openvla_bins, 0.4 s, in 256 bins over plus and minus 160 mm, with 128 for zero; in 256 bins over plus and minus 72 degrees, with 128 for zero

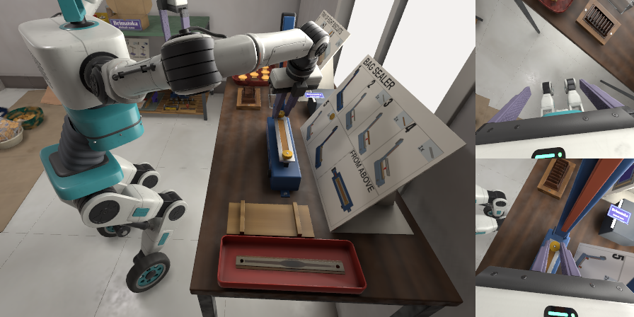R 137 -146 778, -10 45 89, 97 -16 19, 26. L -226 -426 927, -1 75 66, 67 49 -56, 128. Base. Camera 504, 1 -75 -66

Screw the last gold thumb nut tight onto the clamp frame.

126 127 129 128 191 182 32 128 128 128 128 128 128 255 128 128 128
